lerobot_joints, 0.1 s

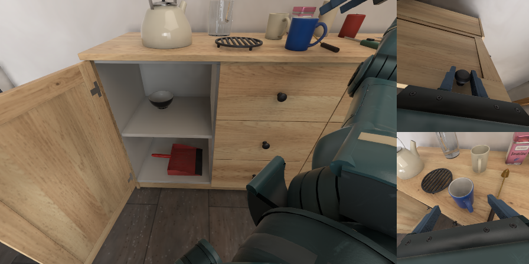R joints 122 82 -30 48 53 -110 -40, 266 -764 943, 80 -14 -58, -17 -99 1, 110. L joints 97 51 -124 78 -146 -53 -34, 582 175 678, 33 -94 0, 0 0 100, 34. Torso joints 22. Camera 93 -59 963, 58 -54 -61, -68 -73 0
{"right_j1.pos": 122.4, "right_j2.pos": 82.1, "right_j3.pos": -29.5, "right_j4.pos": 47.8, "right_j5.pos": 53.1, "right_j6.pos": -110.0, "right_j7.pos": -40.1, "right_grip.pos": 100, "left_j1.pos": 96.9, "left_j2.pos": 50.9, "left_j3.pos": -124.0, "left_j4.pos": 78.1, "left_j5.pos": -146.4, "left_j6.pos": -53.0, "left_j7.pos": -34.5, "left_grip.pos": 30, "t1.pos": 22.0}

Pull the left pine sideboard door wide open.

{"right_j1.pos": 122.3, "right_j2.pos": 82.2, "right_j3.pos": -29.6, "right_j4.pos": 48.0, "right_j5.pos": 53.1, "right_j6.pos": -109.9, "right_j7.pos": -39.9, "right_grip.pos": 100, "left_j1.pos": 96.4, "left_j2.pos": 50.1, "left_j3.pos": -123.7, "left_j4.pos": 75.7, "left_j5.pos": -146.1, "left_j6.pos": -53.4, "left_j7.pos": -33.8, "left_grip.pos": 57, "t1.pos": 22.1}
